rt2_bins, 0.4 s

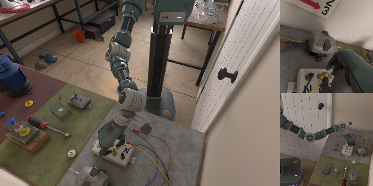R 728 -248 67, 6 3 -100, 59 -81 0, 8, tips 17 31 106, 18 64 108, 6 44 74, -10 40 65, -22 40 57. Base. Camera 970 -160 655, -67 1 -74, 0 100 2

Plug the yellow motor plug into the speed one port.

0 129 128 128 128 128 128 252 129 132 128 128 124 128 128 128 128 128 128 128 129 127 129 128 128 128
